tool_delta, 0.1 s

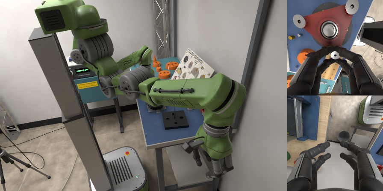R 142 480 315, 0 100 0, -39 0 92, 25, tips 18 -20 146, 18 21 146, -18 21 146, -18 -20 147. L -34 638 1032, 0 100 0, -91 0 -41, 0, tips 19 5 147, 18 -7 146, -18 -5 146, -18 6 146. Base. Camera 759, -6 56 83, 99 11 0

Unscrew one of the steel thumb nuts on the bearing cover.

R500500500t500500500i500500500m500500500r500500500 L500499501500501532524t500518500i500483500m500482500r500517500 B500500500
